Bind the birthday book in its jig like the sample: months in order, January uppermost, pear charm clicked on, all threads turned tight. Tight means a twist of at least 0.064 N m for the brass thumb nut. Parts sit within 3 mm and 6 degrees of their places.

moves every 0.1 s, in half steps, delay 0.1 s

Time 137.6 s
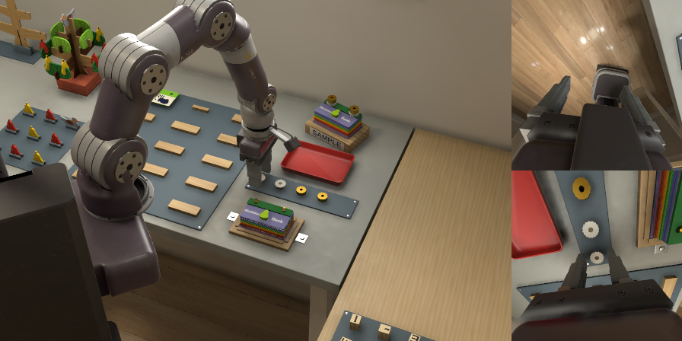C543 R497807570500600500459500409040e476686548 L300786559499600500594501535094e319673522

R500498498500500500480
hold
hold
R498498498
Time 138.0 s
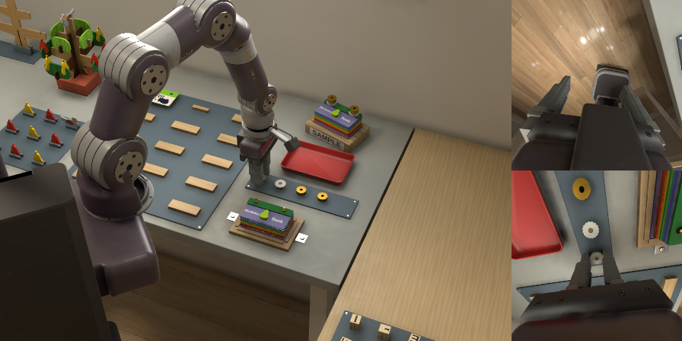C543 R497807570500600500459500409024e476686548 L300786559499600500594501535094e319673522

hold
R498486498500500500494
R498472494
R499450482
R497436464
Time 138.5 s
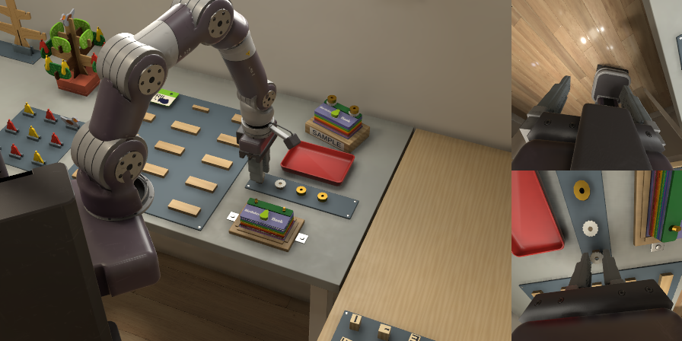C543 R497800568500600500459500409024e474682546 L300786559499600500594501535094e319673522

R497446434
R496468408
R496486400
R496498408
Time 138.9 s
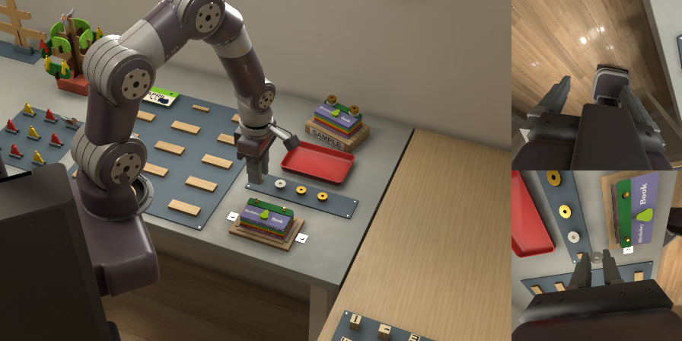C543 R496794553500600501459501409024e473673534 L300786559499600500594501535094e319673522

R497502432
R498502456
R499500476
R498500488
